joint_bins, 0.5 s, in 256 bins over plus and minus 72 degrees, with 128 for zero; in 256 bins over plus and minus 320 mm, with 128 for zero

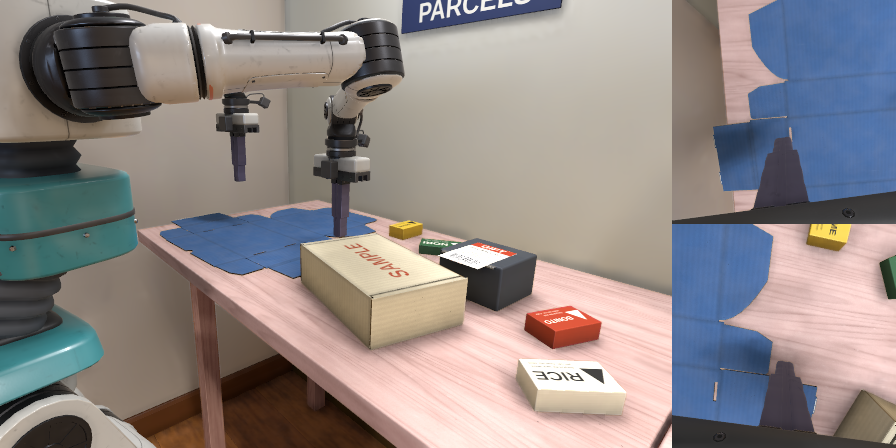R joints 97 34 -109 81 98 -76 56, 537 -211 847, 0 0 -100, -21 -98 0, 0. L joints 96 21 -94 67 96 -91 37, 569 136 931, -1 -1 -100, -15 -99 1, 0. Torso joints 326. Base. Camera -207 -701 1110, 80 54 -27, 56 -83 1

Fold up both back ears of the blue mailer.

128 128 128 129 128 128 128 0 113 122 127 92 121 138 93 3 128 128 128 128
